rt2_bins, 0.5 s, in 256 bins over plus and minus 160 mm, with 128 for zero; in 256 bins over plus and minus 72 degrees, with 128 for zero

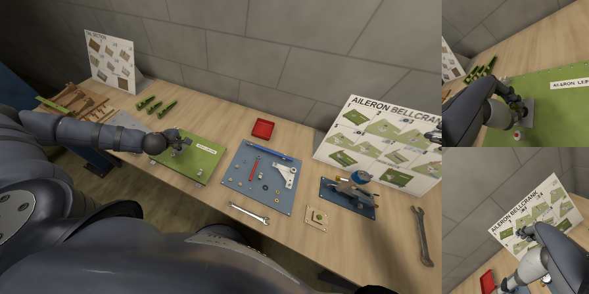R 462 -384 359, 58 69 -43, 63 -72 -29, 96, tips 15 -12 123, 21 106 124, 4 106 125, -13 107 122, -28 104 102. L 436 324 50, 9 1 -100, -93 -35 -9, 1, tips 16 -38 124, 24 -52 125, 6 -57 125, -10 -43 56, -22 -42 51. Base. Head 17 56. Camera 119 21 612, 54 16 -83, 29 -96 0

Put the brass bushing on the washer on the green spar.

0 128 128 128 128 128 128 0 128 128 128 128 128 128 128 128 128 128 128 128 128 128 128 128 128 120 128 128 128 255 128 128 128 128 128 128 128 128 128 128 128 128 128 128 128 128 128 128 128 128
